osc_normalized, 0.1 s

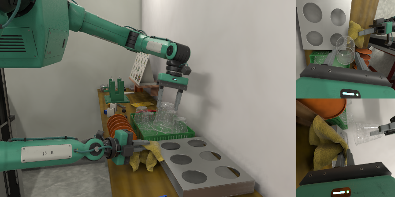R 425 -24 85, 87 45 -17, 15 8 99, 8. L 518 56 208, -21 -14 -97, -98 -5 21, 59. Base. Camera 347 -817 452, 11 97 -23, 99 -11 0

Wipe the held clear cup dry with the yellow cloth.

[0.000, 0.000, 0.000, 0.000, 0.000, 0.000, 0.91, 0.016, -0.051, -0.073, 0.047, -0.083, -0.038, -0.04, 0.000, 0.000, 0.000]
